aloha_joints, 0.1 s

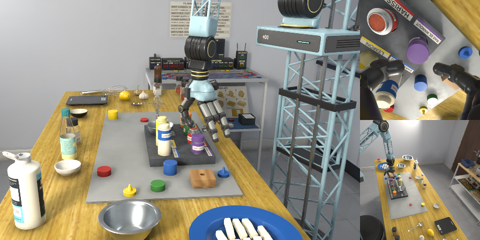R joints -6 50 4 121 -19 10 -77, 579 92 1031, 0 0 -100, -26 97 0, 46, tips 0 -38 159, 30 106 170, 0 32 161, -30 106 171. Torso joints 823. Base. Camera 1219 1116 1455, -46 -83 -31, -88 48 2
[-0.107, 0.864, 0.078, 2.109, -0.333, 0.181, -1.347, 0.30, 0.000, -0.038, 0.159, 0.030, 0.106, 0.170, 0.000, 0.032, 0.161, -0.030, 0.106, 0.171, 0.823, 0.000, 0.000, 0.000]

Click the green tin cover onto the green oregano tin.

[-0.089, 0.853, 0.134, 2.017, -0.339, 0.296, -1.375, 0.40, 0.000, -0.044, 0.169, 0.030, 0.121, 0.160, 0.000, 0.041, 0.170, -0.030, 0.120, 0.160, 0.823, 0.000, 0.000, 0.000]
